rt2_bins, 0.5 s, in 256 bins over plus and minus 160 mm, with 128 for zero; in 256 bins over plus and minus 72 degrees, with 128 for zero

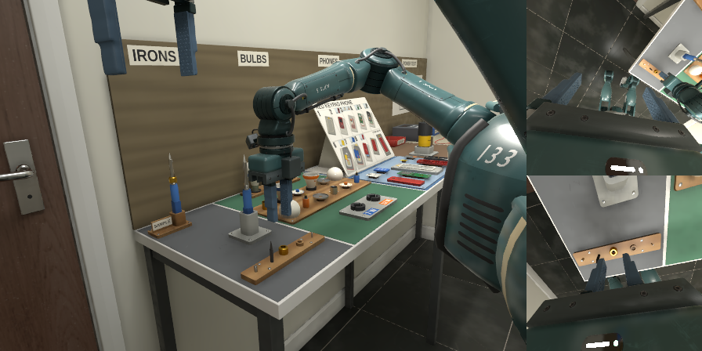R 434 -102 94, 0 0 -100, -34 -94 0, 30. L 471 156 364, 0 0 -100, 0 -100 0, 110. Base. Camera 205 471 331, 40 -88 -25, -92 -40 -6

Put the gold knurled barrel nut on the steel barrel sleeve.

0 123 132 113 128 128 128 185 128 128 128 128 128 128 0 128 128 128
